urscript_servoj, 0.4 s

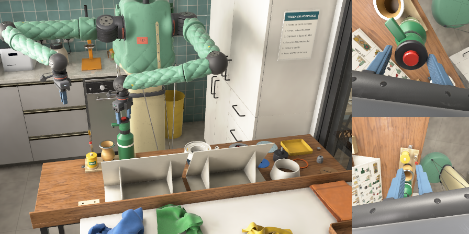R joints 59 94 -64 132 87 -84 108, 499 -514 1232, 0 0 -100, -94 -34 0, 22. L joints 85 6 -106 112 79 -76 -32, 499 -217 1088, -1 0 -100, -64 77 0, 68. Torso joints 931. Base. Camera 2303 -352 2081, -85 20 -48, 23 97 1
servoj([1.0250, 1.6393, -1.1220, 2.2957, 1.5264, -1.4747, 1.8868]) # right
rq_move(203) # right
servoj([1.4864, 0.1000, -1.8537, 1.9578, 1.3752, -1.3259, -0.5510]) # left
rq_move(97) # left
set_torso([0.931])
set_base([0.000, 0.000, 0.0000])

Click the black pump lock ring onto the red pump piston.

servoj([1.0247, 1.6399, -1.1224, 2.2971, 1.5257, -1.4738, 1.8876]) # right
servoj([1.4874, 0.1013, -1.8534, 1.9610, 1.3746, -1.3265, -0.5492]) # left
set_base([0.000, 0.000, 0.0003])
